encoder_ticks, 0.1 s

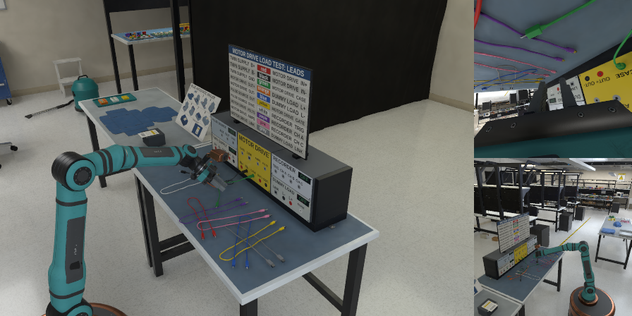R joints -10 10 101 -55 58 92, 827 -20 104, 45 -63 -64, 82 57 1, 26. Camera -125 -1305 1070, 56 69 -46, 77 -64 -2
1932,2157,3194,1420,2707,3092,26

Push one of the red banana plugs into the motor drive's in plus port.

1946,2152,3196,1476,2818,3156,26
